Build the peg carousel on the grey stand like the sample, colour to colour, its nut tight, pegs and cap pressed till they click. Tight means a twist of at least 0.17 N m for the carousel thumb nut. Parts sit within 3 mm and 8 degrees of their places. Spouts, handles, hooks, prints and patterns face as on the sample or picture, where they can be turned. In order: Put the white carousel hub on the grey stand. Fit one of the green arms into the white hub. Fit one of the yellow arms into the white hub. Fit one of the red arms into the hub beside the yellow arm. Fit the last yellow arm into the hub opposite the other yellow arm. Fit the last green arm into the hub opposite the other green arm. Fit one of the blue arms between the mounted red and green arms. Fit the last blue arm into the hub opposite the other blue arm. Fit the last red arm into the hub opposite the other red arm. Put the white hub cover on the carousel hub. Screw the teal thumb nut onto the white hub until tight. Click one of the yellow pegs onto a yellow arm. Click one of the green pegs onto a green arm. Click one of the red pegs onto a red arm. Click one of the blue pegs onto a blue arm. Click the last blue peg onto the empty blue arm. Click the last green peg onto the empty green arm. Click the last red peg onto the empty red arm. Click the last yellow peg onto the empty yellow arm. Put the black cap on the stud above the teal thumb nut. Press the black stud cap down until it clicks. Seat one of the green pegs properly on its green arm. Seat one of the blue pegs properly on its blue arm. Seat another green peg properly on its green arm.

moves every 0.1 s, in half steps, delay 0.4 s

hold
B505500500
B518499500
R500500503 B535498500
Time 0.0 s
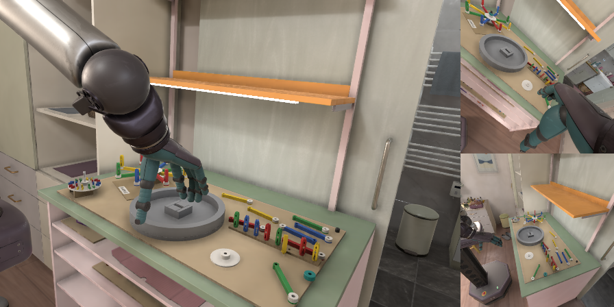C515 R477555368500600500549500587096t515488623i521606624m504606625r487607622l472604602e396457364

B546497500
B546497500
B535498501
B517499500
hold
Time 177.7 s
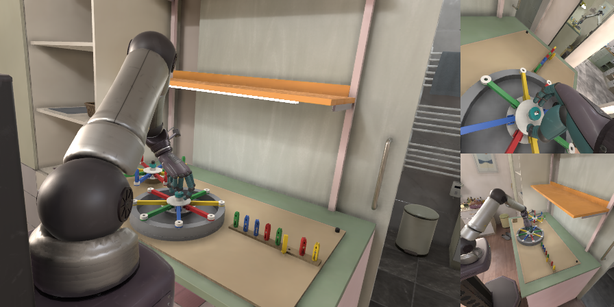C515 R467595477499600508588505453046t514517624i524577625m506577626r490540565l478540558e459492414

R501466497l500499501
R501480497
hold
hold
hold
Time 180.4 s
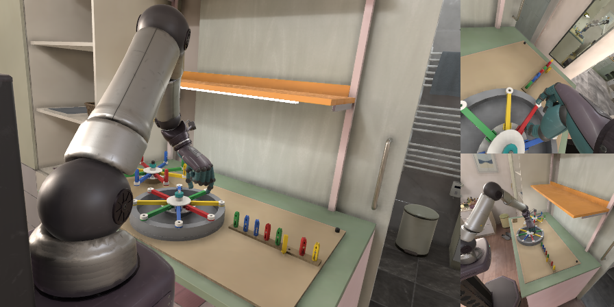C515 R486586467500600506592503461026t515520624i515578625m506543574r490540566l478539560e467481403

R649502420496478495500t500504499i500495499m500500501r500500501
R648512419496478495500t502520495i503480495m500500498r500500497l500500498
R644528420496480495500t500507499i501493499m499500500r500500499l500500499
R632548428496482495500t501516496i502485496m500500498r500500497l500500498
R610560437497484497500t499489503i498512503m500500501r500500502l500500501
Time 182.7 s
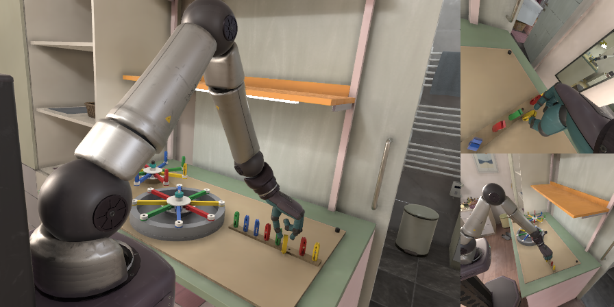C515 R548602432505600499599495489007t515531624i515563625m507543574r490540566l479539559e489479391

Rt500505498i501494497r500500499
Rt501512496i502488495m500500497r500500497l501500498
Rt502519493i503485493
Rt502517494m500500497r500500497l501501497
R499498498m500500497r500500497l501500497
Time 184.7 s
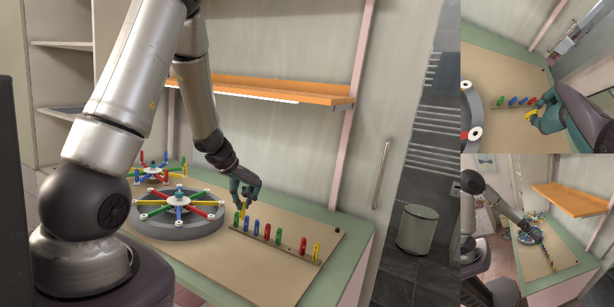C515 R514587444505600502591495541000t515535624i517556625m507544563r490542556l478541551e474466378

R343498551501428502500
R343500551501428502500
R343500551501430502500
R345498550500430500500t503516494m500501500
R348498551500430500500
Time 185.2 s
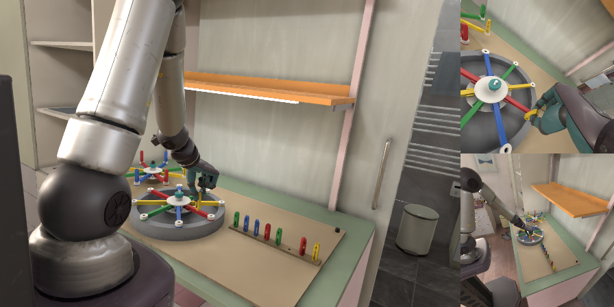C515 R482587455503600503559496581000t515535624i517556625m507544563r490543556l478542551e469465378

R360498545501436502500
R380500539501444502500
R415504526501460502500
R448510516501476502500
R477508508
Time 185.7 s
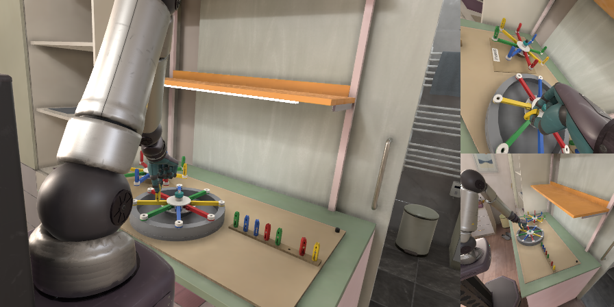C515 R449587466501600503512497599000t515535624i517556625m507545563r490543556l478542551e465467384

hold
hold
R501498497500500500500
hold
hold
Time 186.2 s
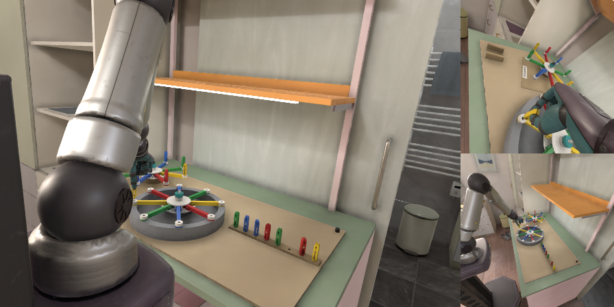C515 R431589472499600503484497599000t516535623i517556625m507545563r490543556l478542551e462471391

hold
hold
hold
hold
R503498497
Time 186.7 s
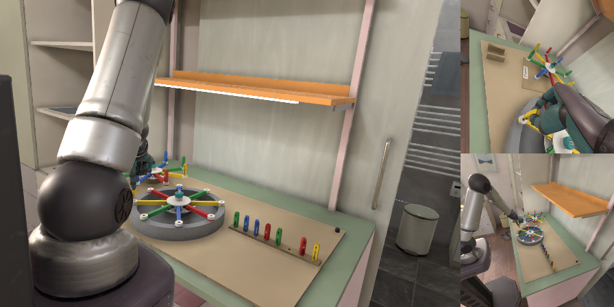C515 R431589473499600503484497599000t516535623i517556625m507545563r490543556l478542551e461471391

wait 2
R503502492502506499500
R502502490506510498500e494500501
R502504490506510498500e494500501
R499506494e495502504
R500510496
R501516497
R503518497
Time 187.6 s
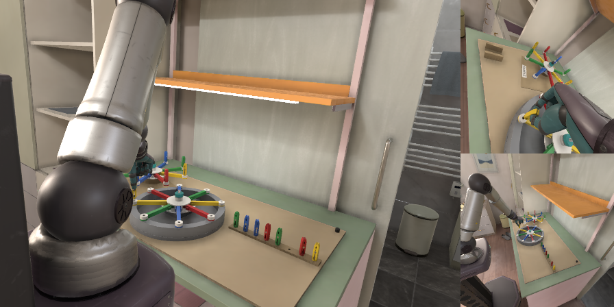C515 R432590472500600504487496599000t516535623i517556625m507545563r490543556l478542551e462471391

R502520495
R501522493t504515495i502485494
R501524493
hold
Rt501514495i503484494
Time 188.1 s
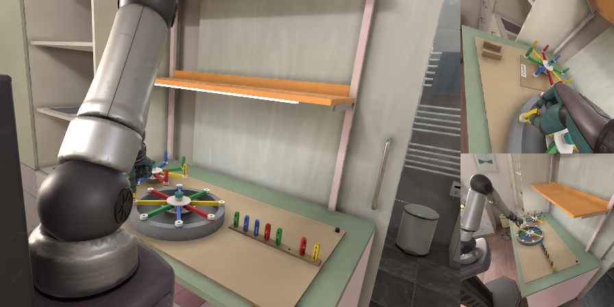C515 R432592472500600506489494599000t516536623i517556625m507545563r490543556l478542551e462472393

hold
hold
R502516495
R502518495
R502520495
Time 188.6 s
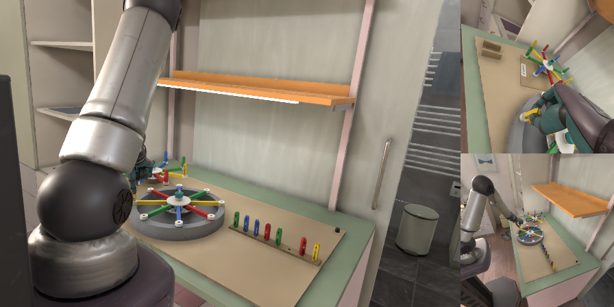C515 R432593471500600506489494599000t516536623i518557625m507545563r490543556l478542551e464473394

R502520495
hold
R502520495
hold
hold
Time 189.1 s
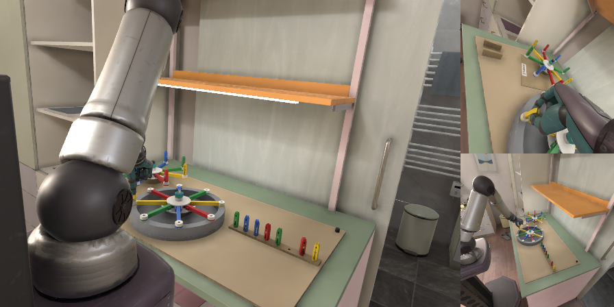C515 R432593471500600507489493599000t516536623i519556625m507545563r490543556l478542551e465474395

R502508495
R502500495
R501498502
R499500507
R499500507
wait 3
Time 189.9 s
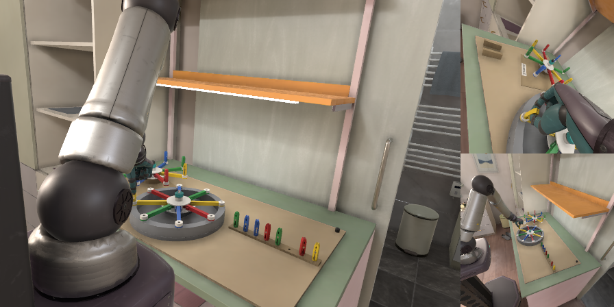C515 R432593472500600506489494599000t516536623i519556625m507545563r490543556l478542551e463473394

hold
R502500499t501508498i500493498
R502494499t500499500i500499500
R502472499t500498500i500502500
R501450497t500496500i500504500
R507438497502502499500t500492500i500511500m500499503r500499502l500499501
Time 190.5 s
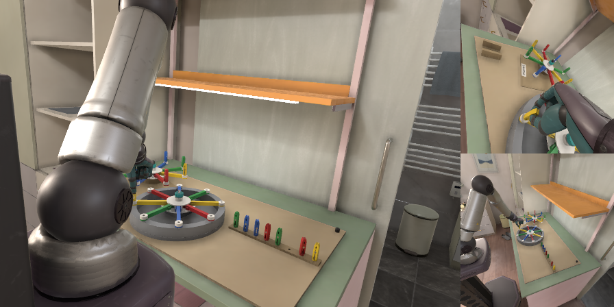C515 R431593473500600506489495599000t516535623i519555625m507545563r490543556l478542551e462473394

R519444494503506501500t499491500i498511500m500499506r500496504l501497503
R557466491500514500500t499495500i497508500r500499505l500499504
R595484487500524500500m500500506r500499503l501499503e510486472
R634494481498532501500m500500505r500500506l501499506e511488476
R654496479500538500500i499500500m500500502e515490478
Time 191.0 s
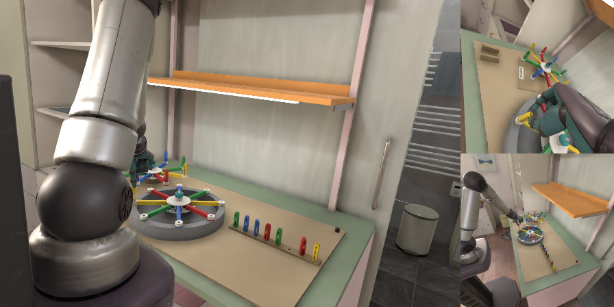C515 R432586473501600506489494599011t516528624i519563625m507545564r490543556l478541551e456469389

R668498475500542500500m499500502r500499505e523492483
R675498476500544500500m499500502r500500502
R676502474500544500500
R672504475500544500500
R662516476500542500500t500500501m500500501
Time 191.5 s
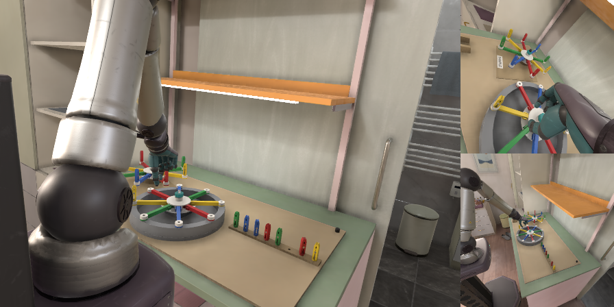C515 R454582470501600505509495599016t515525624i515568625m507544572r490541565l479539559e457466382

R648530479500538500500
R639546479500536500500
R634562481500534500500
R617566484502530499500
R584552488502520499500
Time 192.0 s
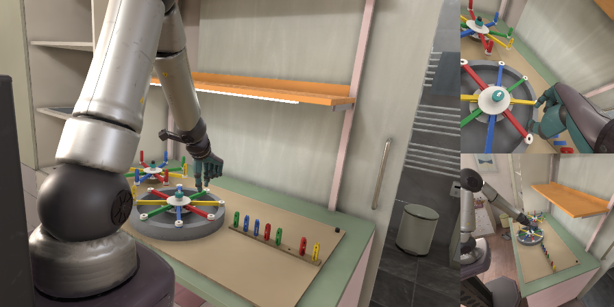C515 R490584466502600505539495592016t515525624i515568625m506544574r490540566l479539559e464466381

R547532493502512499500
R520512496
hold
hold
hold
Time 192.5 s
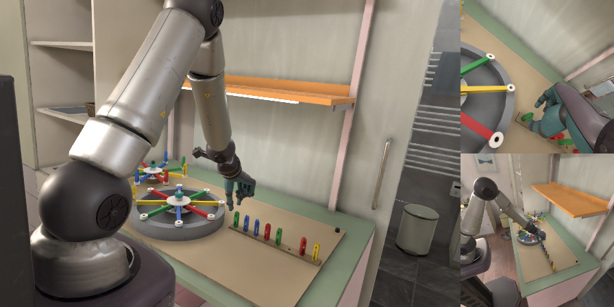C515 R514596463503600504557495582016t515525625i515568625m506544574r490540566l479539559e482473387

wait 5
R498500496
hold
hold
hold
R500516500500498500500t500506500i500495500
R498532501500496500500
R498540501t500506500i500495500
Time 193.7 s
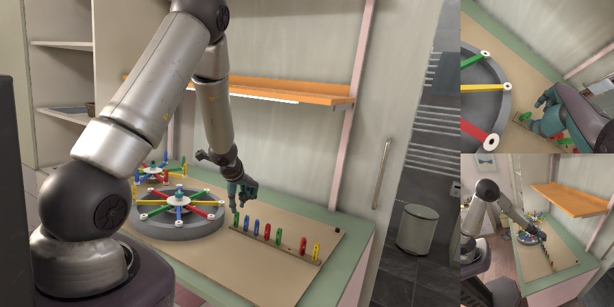C515 R515597462503600504558495581016t515525625i515568625m506544574r490540566l479539559e485475387

R499536498t500506500i500495500
R499524498t500505500i500495500
R499514498t500506500i500494500
Rt500506500i501494500
Rt500502500i500497500
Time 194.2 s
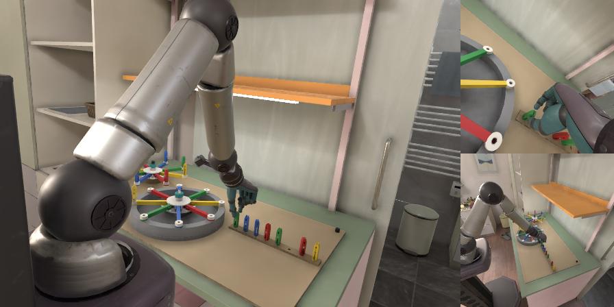C515 R515602463503600504557495582008t515531625i515563626m506544574r490540566l479539559e489477388

Rt501507497i501493497m500500499r500500499
Rt501513495i502487495m500500497r500500497l500501498
Rt502518493i503483493l501500497
Rm500500497r500500497
R501494497m500500497r500500497l501501497
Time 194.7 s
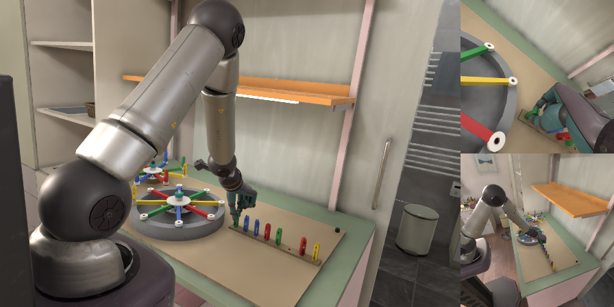C515 R515604463503600504557495582001t515536625i516559626m506544574r490540566l479539559e493480389

R499484498m500500497l501500498
R491462495500494500500m500500497r500500497l500500498
R474430491500484500500m500500497r500500497l500500498
R444412487500464500500
R408412479500440500500m500500497r500501497l500501498
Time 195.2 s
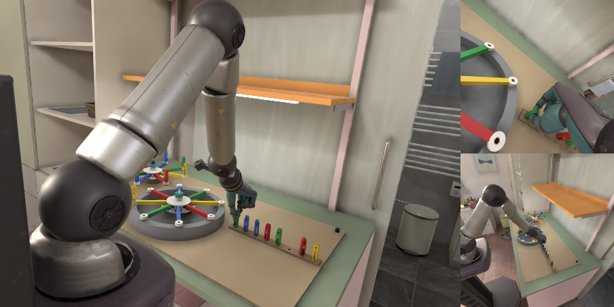C515 R515604463503600504557495582000t515537624i516558625m506544570r490540562l479539555e493480389

R374436472498420501500
R352462466498404501500
R341482464499396503500m500500497r499501499l500501499
R336492464501394502500
R334496465501392502500
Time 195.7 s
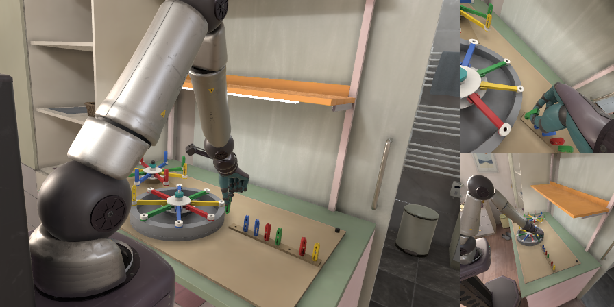C515 R504590461503600505537495593000t515537624i516558625m506545566r490541558l479540552e485471381

R334498465501392502500r500502499l500501499e544528507
R342500466501398502500e527526527
R356500469501408502500
R385504476499426503500
R423510483499450503500
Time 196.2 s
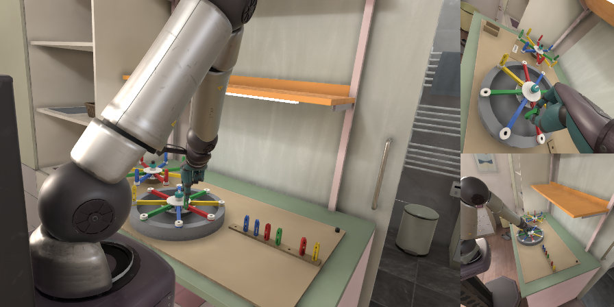C515 R472587454500600504465496594000t515537624i516558625m506545563r490542556l478541551e495471369

R458514490499472503500
R482510495501488502500
R494504496
hold
R501498497
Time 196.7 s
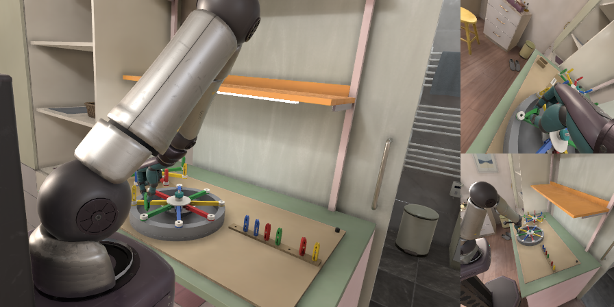C515 R447588449497600502421496561000t515537624i516558625m506545563r490543556l478542550e498475376

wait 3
R502500495501502502500
R504504494
R504506494
R502508495
R500512496
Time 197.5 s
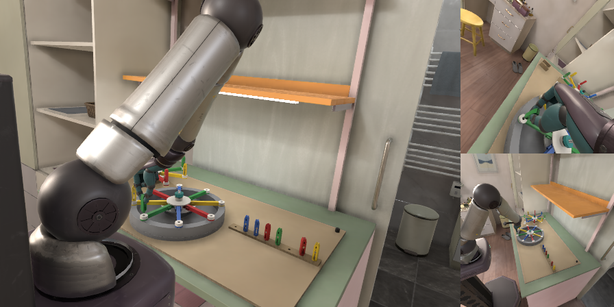C515 R445589449496600503419496559000t515537624i516558625m506545563r490543556l478542550e499477378

R500516496
R501518497
R503520497
R503524497t503516494
R503526497500500500500
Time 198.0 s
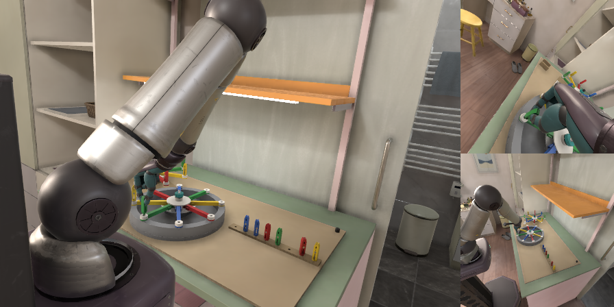C515 R446591448496600503420495559000t515537624i516558625m506545563r490543556l478542550e501478378

R502526495
R502526495
hold
hold
hold
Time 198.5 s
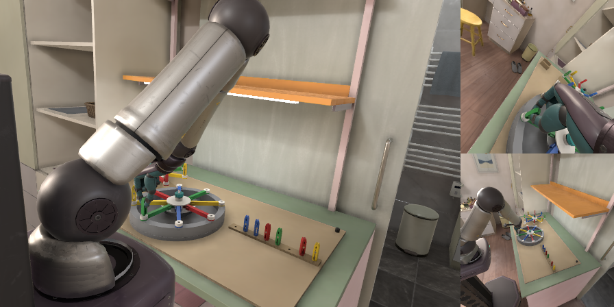C515 R446593448495600504420494559000t515538624i516558625m506545563r490543556l478542550e503480379

R503506497
R501496497
R496494502
R492496506
R492498506
R493498503
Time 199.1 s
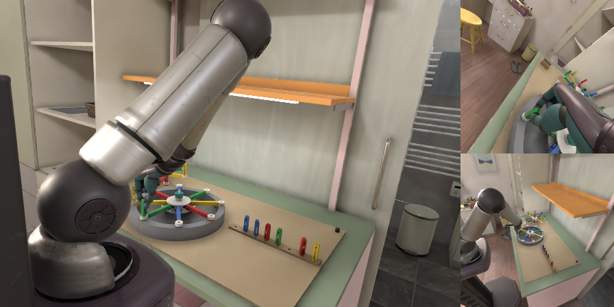C515 R446593448495600504420494559000t515538624i516558625m506545563r490543556l478542550e503480379

Rt501517494
hold
hold
R499498498t501509497i502492497
R500492500t501500500i500501500
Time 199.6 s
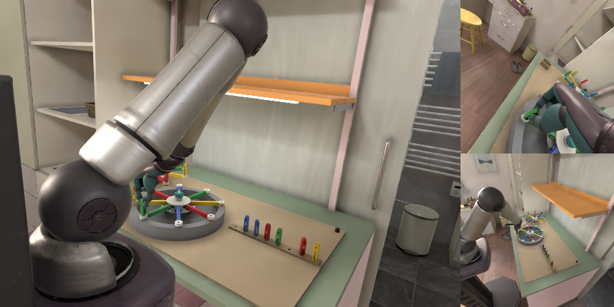C515 R445593449495600503420495559000t516537624i516557625m506545563r490543556l478542550e502480380

R499472498t500498500i499502500
R499450498t500496500i499504500
R506440498502504499500t500491500i499510500m500500502r500499502l500499501
R516444497500510500500t500490499m500497504r500496504l501498505
R547464497500528500500t500493500m500499507r500499505l500499504
R581482496500546500500t500498500i500502500m500500504r500499503l501498504
R619494494500568500500m500500503r500501504l501499504
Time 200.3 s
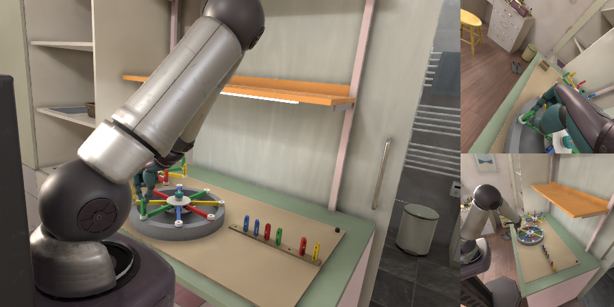C515 R445588449496600503420495559005t515533624i516560625m506545563r490543556l478542551e500477378

R645498492500584500500t500501500m500501504l501499504
R660498492500594500500m500501504r500501503
R667498493500596500500m500501504r500500502l500500502
R669500492500598500500
R670500494499598498500m500500502r500499501
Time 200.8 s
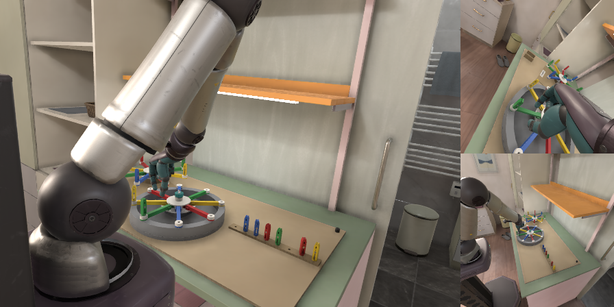C515 R459582449497600504440495580016t515525624i515569625m506543569r490541562l479539557e497471367

R665502494499596498500r500499501
R661506495499594498500
R663522495501594497500r500499501e457502573
R663544495501596497500e479522592
R654564494498590496500e507540602
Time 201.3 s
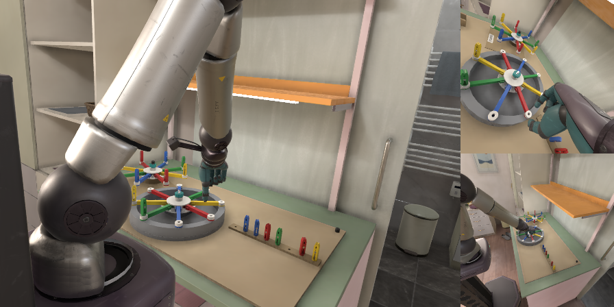C515 R493582448499600505505495600016t515525624i515569625m506544574r490541565l479539559e492466359

R635574494498580496500e521552600
R598564495498558496500
R561544495499536498500
R530522498
hold
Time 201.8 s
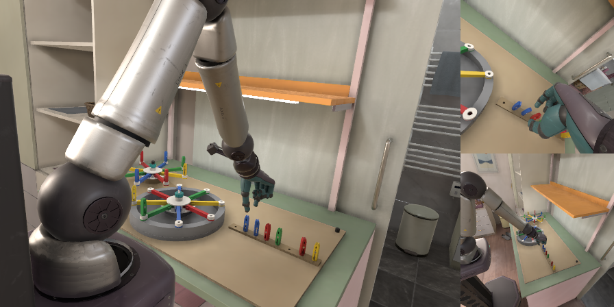C515 R527590447503600504566495575016t515525624i515569625m506544574r490540566l479539559e485468373

R502504499499502498500
hold
hold
hold
hold
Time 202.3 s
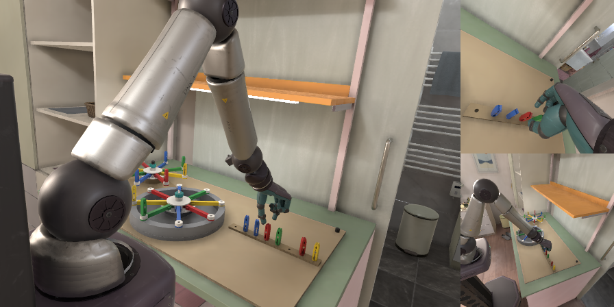C515 R538597446504600503580495560016t515525624i515569625m506544574r490540566l479539559e489474383

R499514498503498501500t500505500i500495500
R500528500503496501500
R499536498i500495500
R500534500t499504500i500495500
R499524498t499504500i500495500
R499516498t500504500i501495500
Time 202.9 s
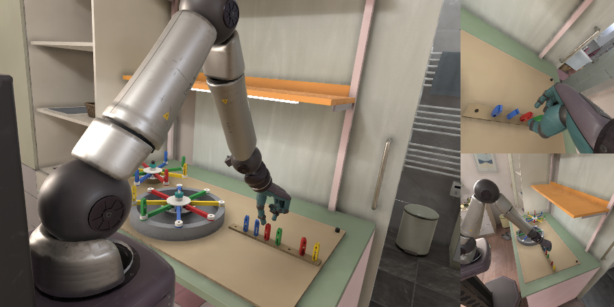C515 R538598447505600503580495560013t515528624i515567625m506544574r490540566l479539559e490474384

Rt500504500i500495500
Rt500504500i500495500
Rt500501500i500497500
Rt501506498i501493497m500500499r500500499
Rt501512496i502487495m500500497r500500497l501500497
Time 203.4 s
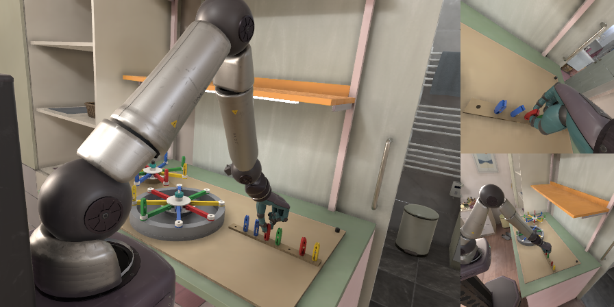C515 R538604447504600504579494561003t515534624i516559626m506544574r490540566l479539559e496478384

Rt502517494i503484493
R499494498m500500497r500500497
R499484498t502517494i503484494m500500497r500500497l501500497
R494458501m500500497r500500497
R486426504m500500497r500500497
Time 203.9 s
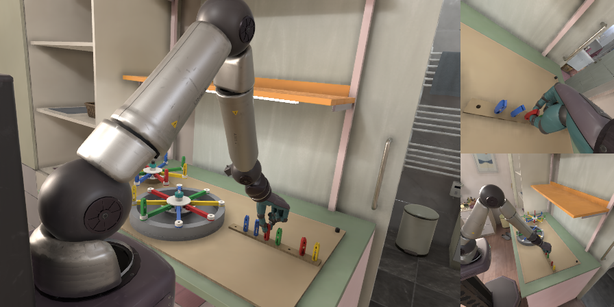C515 R538604447504600504579494561000t515535624i516556625m506544572r490540564l479539558e497479384

R468400516500498500500m500500497r500500497l500500498e396446491
R445392530500494500500e411446471
R423396540500492500500m500500497r500501498l500501498e438454453
R398402551500492500500
R372406562500490500500m500500497r499501498
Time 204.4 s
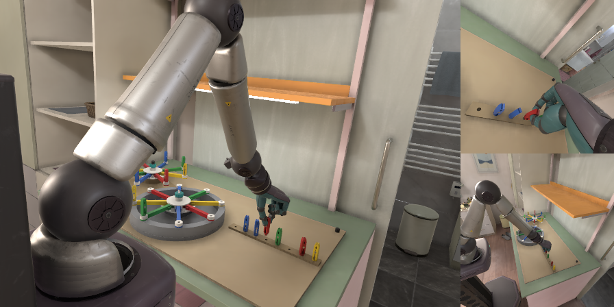C515 R537597447504600503579495561000t515536624i517556625m506544568r490540560l480539554e491475384

R353426573498488501500
R346452578498486501500t503517494m500501498r499501499l500501499
R346478578498488501500
R346492578501488502500
R346498578501488502500r500502499l500501499
